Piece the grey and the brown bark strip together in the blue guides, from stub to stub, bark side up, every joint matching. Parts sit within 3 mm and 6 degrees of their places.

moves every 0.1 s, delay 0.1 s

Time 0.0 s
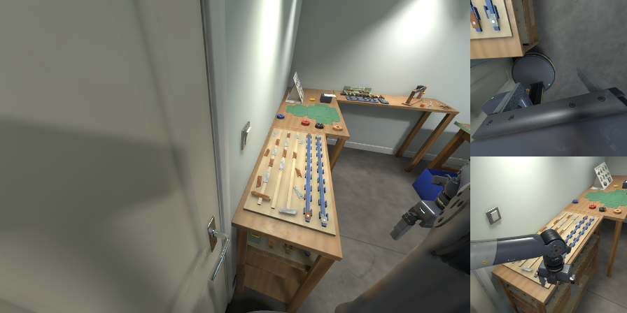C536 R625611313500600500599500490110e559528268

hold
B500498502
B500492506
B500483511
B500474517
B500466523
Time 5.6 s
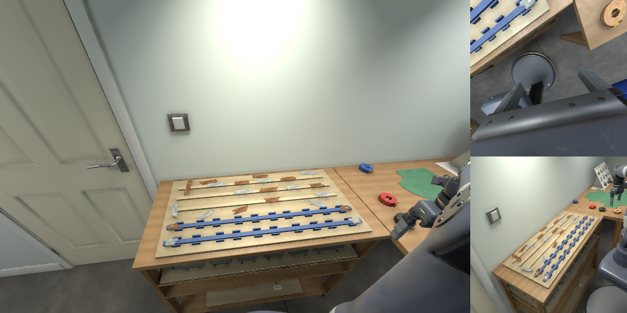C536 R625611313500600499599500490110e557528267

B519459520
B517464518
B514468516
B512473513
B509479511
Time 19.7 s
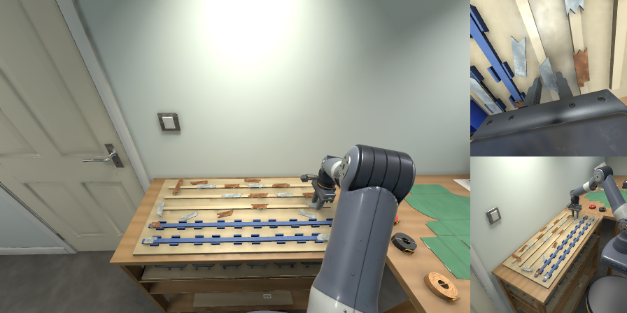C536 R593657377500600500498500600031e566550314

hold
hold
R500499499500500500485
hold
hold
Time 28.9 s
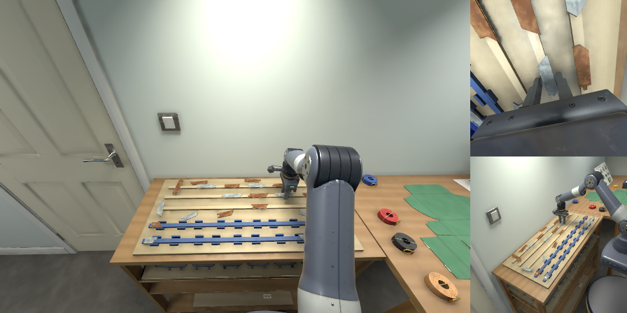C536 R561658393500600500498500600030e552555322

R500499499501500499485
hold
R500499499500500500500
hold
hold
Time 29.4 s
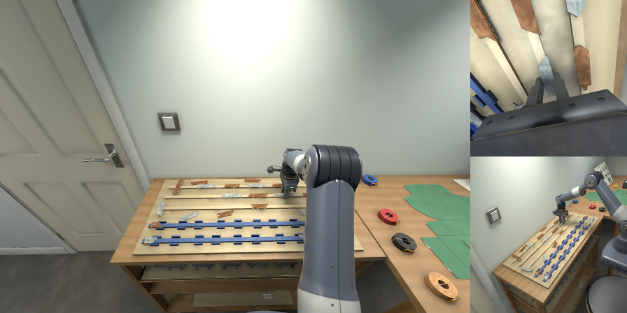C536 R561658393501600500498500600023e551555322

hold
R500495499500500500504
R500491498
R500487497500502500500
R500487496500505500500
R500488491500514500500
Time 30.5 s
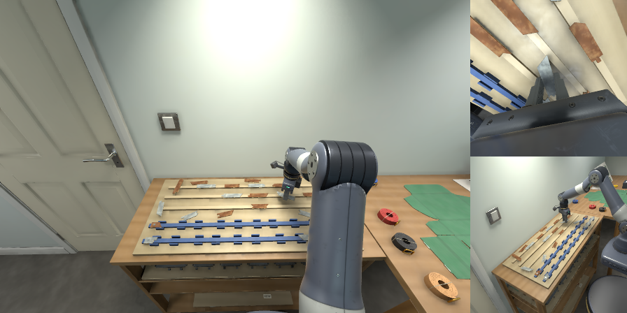C536 R560651384501600500549500587022e550547314

R497499468500553500500
R496499468500553500500
R496499469500552500500
R496499467500553500500
R497499468500553500500
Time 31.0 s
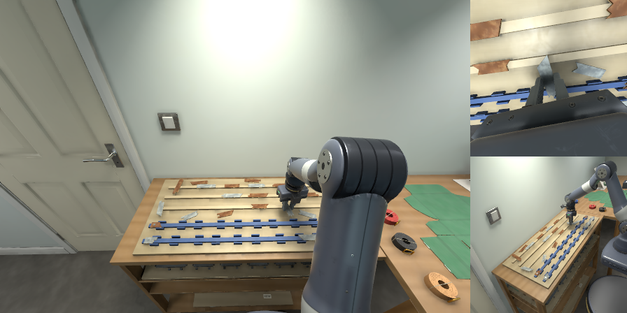C536 R558651367501600500600499508022e549539303

R497499468500553500500
R496500468500553500500
R496500468500553500500
R496502470500549500500
R497503473500546500500
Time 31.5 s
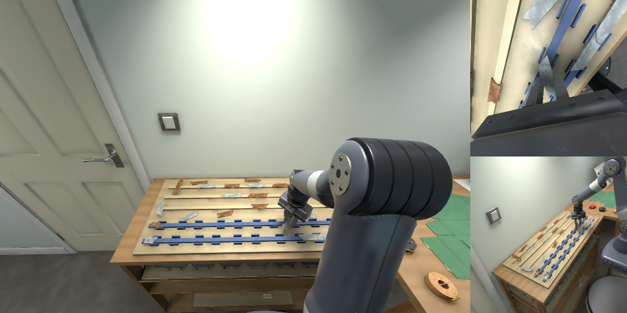C536 R556652350501600500562499422022e547533292

R498505478500537500500
R499505483500527500500
R499504490500517500500
R499503495500510500500
hold
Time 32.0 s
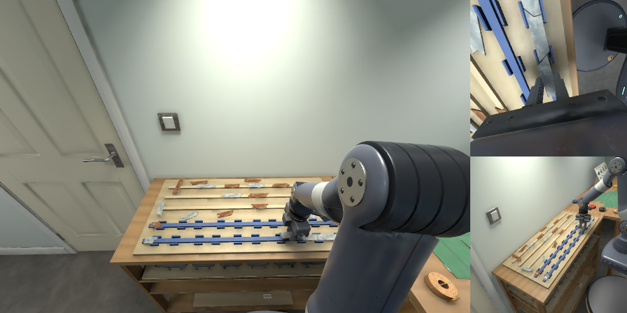C536 R554654339501600500506500400022e547531287

R500500499
hold
hold
R501503500
R501506500500500501500
R501506500
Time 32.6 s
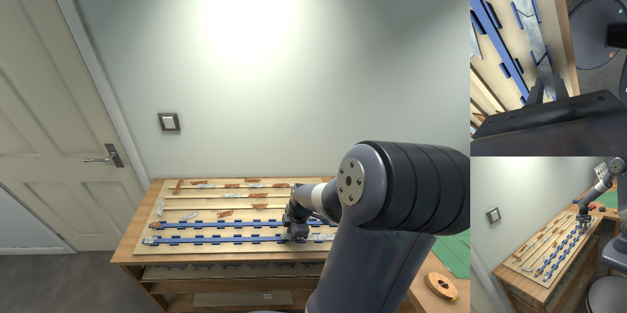C536 R554655339501600499502499400022e547531287

R500504500
R500504499
R501503499
R502502500
R503501500
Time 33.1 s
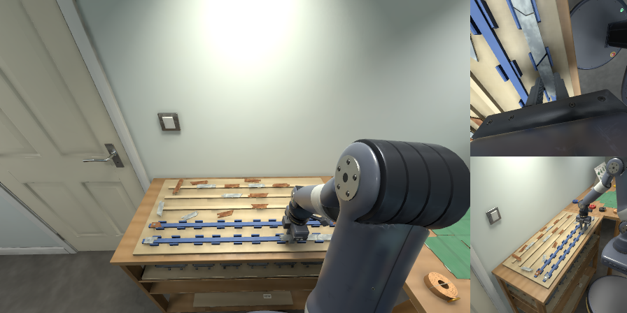C536 R555658339500600499502499400022e547532289

R502501499
R501502499
hold
hold
R500501500500499500510
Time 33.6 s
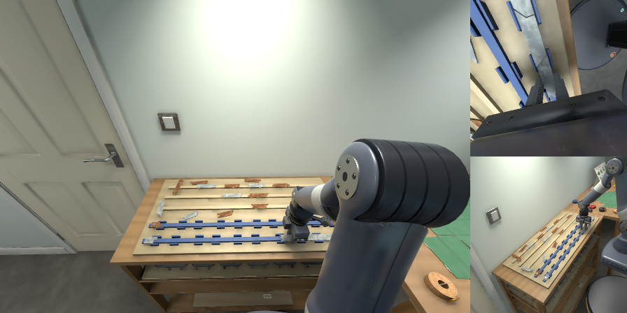C536 R555658339500600499502499400022e548532290

R500501500500499500508
hold
hold
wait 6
R500496500
R500492500
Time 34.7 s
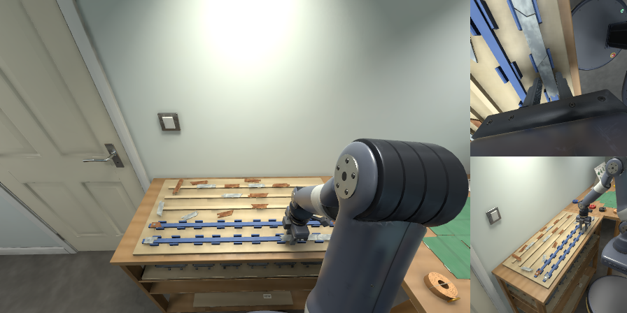C536 R555659339500600499503499400030e548532290

R500488500
R501485499
R501486500
R500488499
R500493499
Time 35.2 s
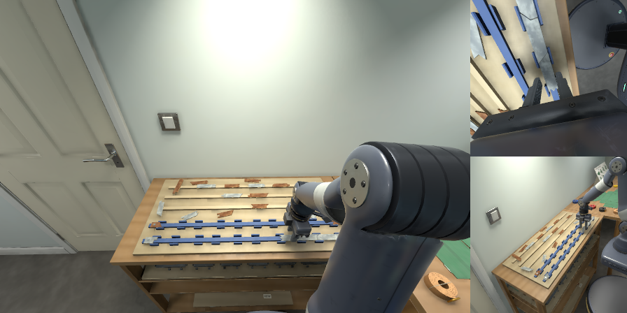C536 R555653339500600500503500400030e547530285

R500496500
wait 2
R501500499
hold
B500501500
B499508500
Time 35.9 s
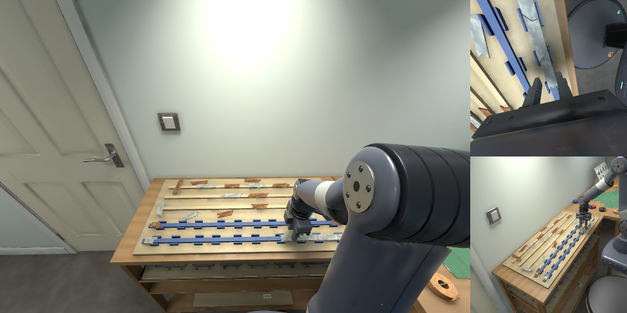C536 R555650339500600499503499400030e547530284

B497521500
B496536500
B494548500
B493556500
B493558501
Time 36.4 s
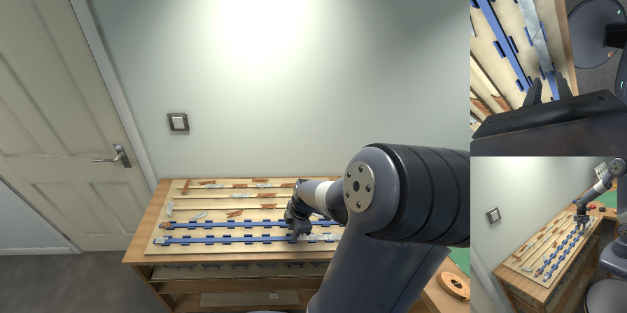C536 R555651339500600499503499400030e546530284

B493556501
B494551500
B495540500
B497528500
B499513500
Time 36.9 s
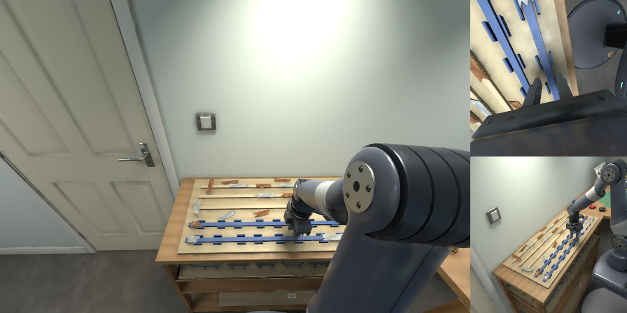C536 R555650339500600499503499400030e547530284

hold
hold
hold
hold
hold
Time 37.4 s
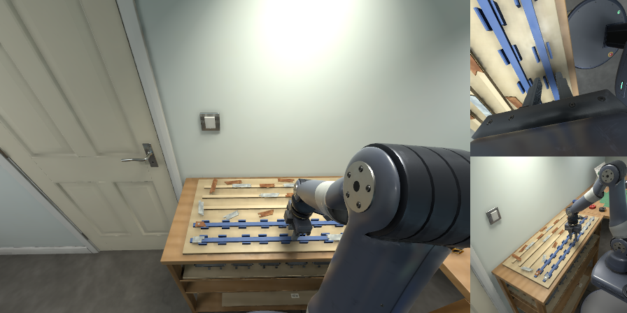C536 R555651339500600499503499400030e546530284

hold
R495499502500497500500
R487498504500493500500
R475497508500487500500
R464497513500482500500
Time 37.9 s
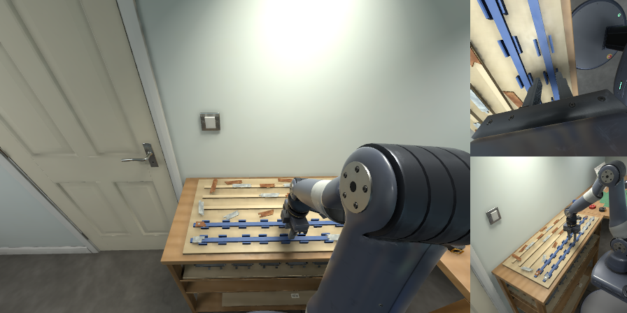C536 R551650340500600499510499401030e546530284

R453497518500476500500
R446498520500471501500
R442499521500469501500
R441500521500469501500
R441500521500469501500
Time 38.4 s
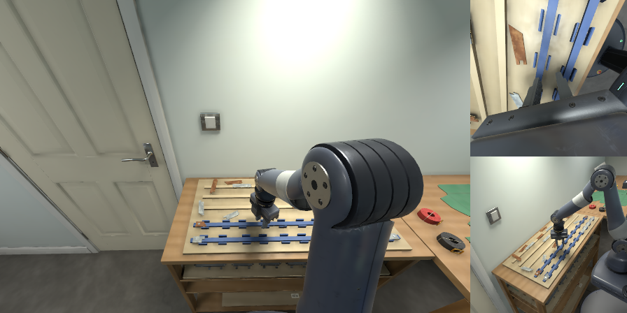C536 R524649351501600499557499418030e537532291

R442500521501470501500
R441499522501469501500
R442499522500469501500
R442500522500469501500
R442500521500469501500
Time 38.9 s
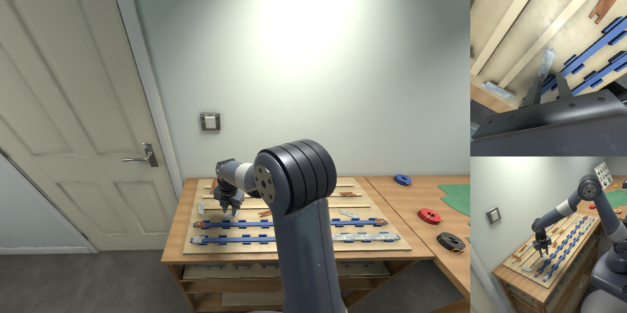C536 R492649363501600499593499462030e523540301

R446500519500472501500
R450500518501473501500
R460500514501478501500
R472499510500485500500
R482499507500491500500
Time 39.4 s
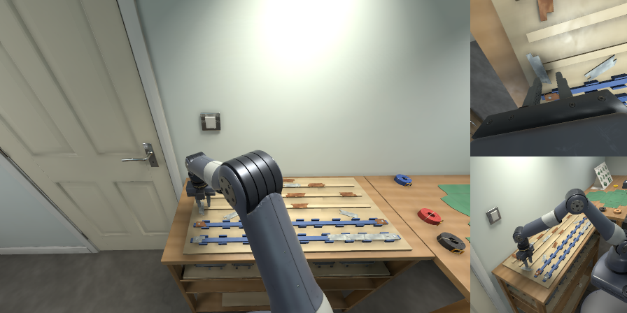C536 R467649372501600500600499509030e508551310

R490499503500495501500
R497499501500498501500
hold
hold
hold
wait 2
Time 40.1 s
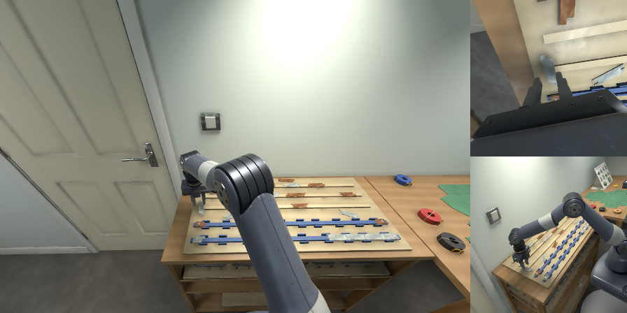C536 R462649374500600499599500516030e505555312

R502498499
hold
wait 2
R502504499
R504509500501500500500
R504513500
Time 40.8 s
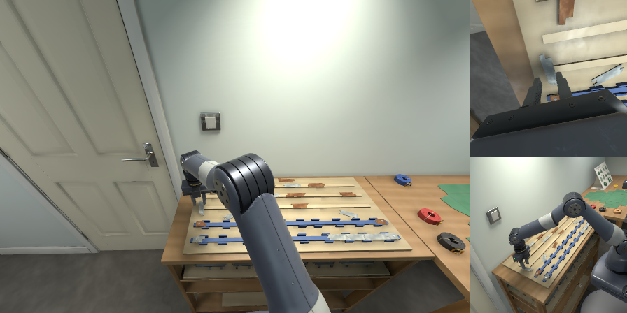C536 R463649374500600500599500516030e505555312

R502514500
R501513500
R501509500
R501505499
R501502499
